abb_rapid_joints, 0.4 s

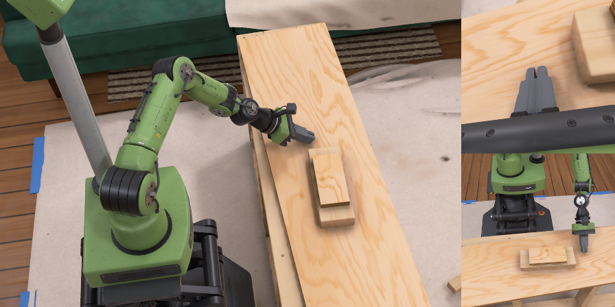R joints -69 76 -28 91 18 -7 -114, 480 318 595, 76 -1 -65, -1 -100 0, 3. Torso joints 10. Camera 295 -987 2220, -2 62 -78, 99 -10 -10
MoveAbsJ [-69.2,75.7,-28.3,91.2,17.8,-6.8,-113.8], vmax, fine, tool0;
g_MoveTo 2.8;
Set_torso [9.9];

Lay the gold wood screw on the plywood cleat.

MoveAbsJ [-69.9,68.7,-29.9,96.0,16.2,-6.1,-117.1], vmax, fine, tool0;
g_MoveTo 0.3;
